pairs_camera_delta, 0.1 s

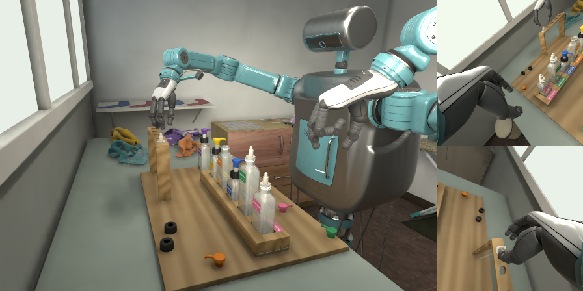R -168 -71 868, -1 96 28, -39 25 -89, 38, tips 15 20 124, 24 73 126, 6 74 125. L 209 -6 514, -2 88 47, 100 1 3, 25, tips 15 -19 124, 15 -74 125, 7 -44 74. Base. Camera 447, 2 -96 -28

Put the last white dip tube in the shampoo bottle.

R: position x=-15 y=-5 z=-2 rotation rx=-0.2 ry=+2.3 rz=+1.2 thumb thumb_x=+0 thumb_y=+0 thumb_z=+0 index index_x=+0 index_y=+0 index_z=+0 middle middle_x=+0 middle_y=+0 middle_z=+0 | L: position x=+0 y=+0 z=+0 grip=-1 thumb thumb_x=+0 thumb_y=+0 thumb_z=+0 index index_x=+0 index_y=+0 index_z=+0 middle middle_x=+0 middle_y=+0 middle_z=-1 | base forward=+0 left=+0 turn_left=+0.0
